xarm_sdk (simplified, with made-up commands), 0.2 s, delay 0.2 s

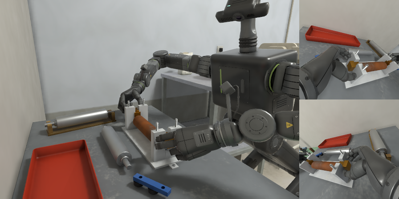R 487 -155 79, 1 85 -53, 100 0 2, 39, tips 15 19 124, 24 74 125, 6 74 125, -10 41 66, -21 39 60. L 480 146 79, 6 -85 -53, -100 -6 -2, 60, tips 15 -10 124, 23 -84 126, 7 -84 126, -10 -40 66, -22 -39 59. Base. Camera 738 584 340, -39 -88 -27, -92 40 0
right.set_servo_cartesian([487.4, -155.2, 79.1, 178.2, -58.2, 91.4])
right.set_gripper_position(349)
right.move_thumb(15.0, 19.5, 124.1)
right.move_index(23.9, 74.0, 125.2)
right.move_middle(6.1, 73.7, 124.8)
right.move_ring(-9.6, 40.6, 65.5)
right.move_little(-21.2, 39.3, 59.6)
left.set_servo_cartesian([479.7, 146.4, 79.1, -178.0, -58.2, -88.5])
left.set_gripper_position(527)
left.move_thumb(15.0, -9.6, 124.2)
left.move_index(23.3, -84.1, 125.5)
left.move_middle(6.6, -84.1, 125.7)
left.move_ring(-9.7, -40.3, 65.8)
left.move_little(-21.6, -38.9, 59.3)
base.move(0.0, 0.0, 0.0)

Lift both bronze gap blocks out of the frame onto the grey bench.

right.set_servo_cartesian([487.5, -155.3, 79.0, 178.1, -58.3, 91.4])
right.set_gripper_position(77)
right.move_thumb(15.0, 24.8, 124.2)
right.move_index(23.0, 67.2, 125.4)
right.move_middle(7.1, 67.1, 125.0)
right.move_ring(-9.6, 40.6, 65.0)
right.move_little(-21.0, 39.3, 59.7)
left.set_servo_cartesian([479.7, 146.5, 79.2, -177.9, -58.2, -88.5])
left.set_gripper_position(230)
left.move_thumb(15.0, -26.5, 124.3)
left.move_index(23.3, -65.4, 125.6)
left.move_middle(6.6, -63.6, 125.8)
left.move_ring(-9.7, -40.3, 65.9)
left.move_little(-20.9, -39.5, 59.5)
base.move(-0.1, 0.0, 0.0)
